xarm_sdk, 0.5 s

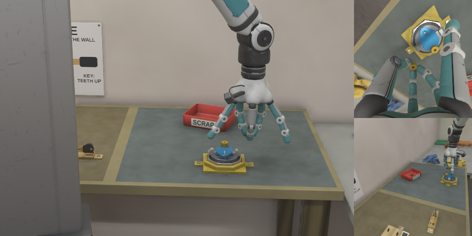R 215 -577 84, 0 0 -100, 96 -29 0, 14, tips 0 -14 147, 98 -32 142, 9 13 146, -9 13 146, -90 -29 145. Camera -1098 -96 647, 91 -20 -35, -21 -98 1
arm.set_servo_cartesian([215.0, -576.8, 84.3, 180.0, 0.0, 72.9])
arm.set_gripper_position(76)
arm.move_thumb(0.0, -14.0, 146.6)
arm.move_index(97.8, -31.5, 141.5)
arm.move_middle(8.9, 12.7, 146.4)
arm.move_ring(-9.2, 12.6, 146.1)
arm.move_little(-90.3, -29.4, 144.7)

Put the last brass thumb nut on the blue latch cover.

arm.set_servo_cartesian([203.5, -537.9, 84.3, 179.9, 0.0, 133.0])
arm.set_gripper_position(0)
arm.move_thumb(0.0, -5.2, 141.7)
arm.move_index(99.9, -32.2, 140.0)
arm.move_middle(3.8, 6.2, 142.6)
arm.move_ring(-5.4, 7.0, 142.4)
arm.move_little(-89.9, -29.4, 144.9)
